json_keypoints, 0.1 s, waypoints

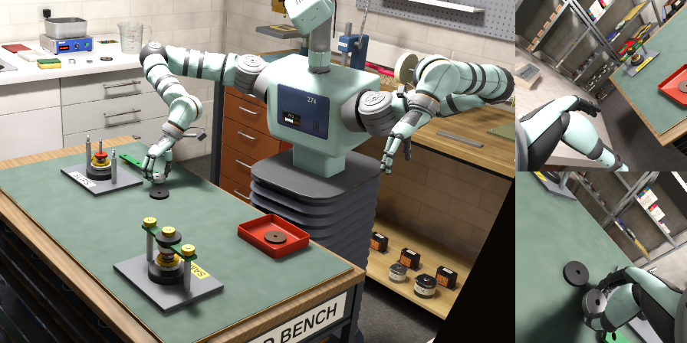R 473 -209 42, 1 0 -100, 99 -13 2, 36, tips 13 15 104, 20 64 105, 5 64 105. L 397 460 281, 0 0 -100, -100 0 0, 81, tips 13 10 103, 18 -89 104, 3 -90 105. Camera 1547 996 767, -72 -57 -40, -64 76 7
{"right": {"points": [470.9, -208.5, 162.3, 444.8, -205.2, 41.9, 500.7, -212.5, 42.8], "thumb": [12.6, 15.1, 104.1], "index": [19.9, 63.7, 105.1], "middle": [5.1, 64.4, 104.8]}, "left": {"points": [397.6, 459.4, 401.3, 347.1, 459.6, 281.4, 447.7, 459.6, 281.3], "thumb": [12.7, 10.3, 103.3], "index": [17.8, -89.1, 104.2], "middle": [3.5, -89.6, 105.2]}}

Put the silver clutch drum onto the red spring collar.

{"right": {"points": [472.6, -209.4, 208.3, 452.9, -206.8, 88.1, 494.8, -212.3, 88.5], "thumb": [13.6, 25.1, 102.4], "index": [19.2, 58.5, 104.3], "middle": [5.2, 60.4, 103.8]}, "left": {"points": [397.5, 459.5, 401.3, 347.1, 459.9, 281.3, 447.7, 459.8, 281.2]}}
